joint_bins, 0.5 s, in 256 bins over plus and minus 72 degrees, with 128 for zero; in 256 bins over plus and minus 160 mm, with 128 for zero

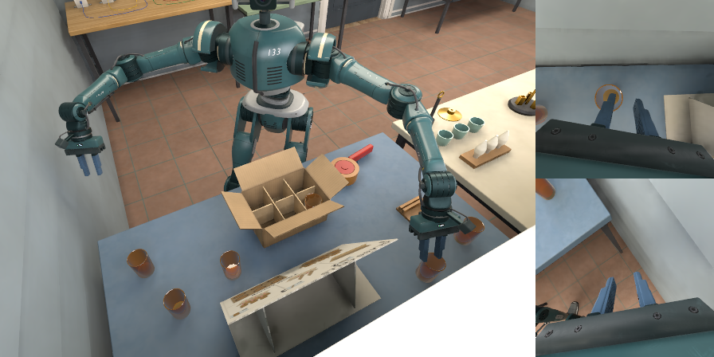R joints 70 62 -66 69 -94 71 -19, 577 -460 132, 35 14 -93, 38 -92 0, 32. L joints 87 63 -96 48 -93 58 17, 570 638 130, 38 22 -90, 49 -87 0, 32. Torso joints 349. Base. Camera 1081 358 891, -63 -22 -74, -31 95 -2

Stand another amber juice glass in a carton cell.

128 128 128 128 128 128 128 74 120 125 129 122 131 121 125 49 128 128 128 128
